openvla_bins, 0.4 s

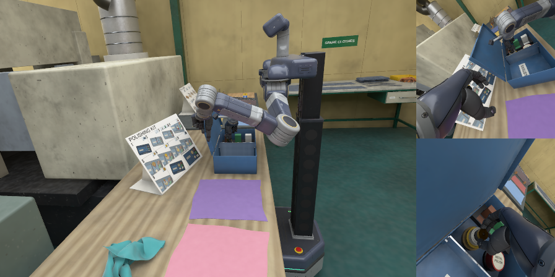R 127 1 1428, 7 93 35, -10 -34 93, 22, tips 16 26 124, 24 63 125, 7 63 125, -10 43 56, -22 42 51. L -6 -18 1007, 4 86 51, 20 49 -85, 55, tips 15 -12 124, 24 -82 125, 6 -82 125, -10 -40 66, -21 -40 60. Base. Camera 603, -8 -93 -35

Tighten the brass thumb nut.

126 128 127 128 128 128 78 128 118 130 129 136 130 128 136 130 128 128 128 128 128 128 128 128 128 128 128 128 146 128 128 128 128 128 128 128 128 128 128 128 128 128 128 128 128 128 128
